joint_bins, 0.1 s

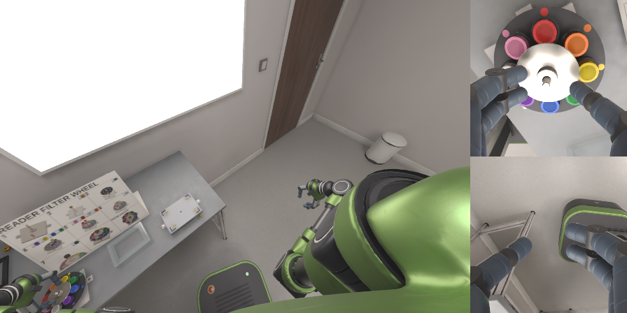R joints 62 -6 120 46 -99 123, 317 -464 928, 7 14 -99, -98 -18 -9, 32, tips 0 -25 146, 12 24 146, -12 24 146. L joints 67 12 94 35 -94 109, 315 636 889, -5 4 -100, 99 -16 -5, 41, tips 0 29 146, 12 -29 147, -12 -28 147. Torso joints 677. Base. Camera 105 -24 1678, 61 -21 -77, -32 -95 0

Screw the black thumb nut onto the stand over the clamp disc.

128 128 128 128 128 128 66 128 128 128 128 128 128 128 128 128 129 114 150 120 135 149 83 128 128 128 128 128 128 128 128 128 128 128 128 128
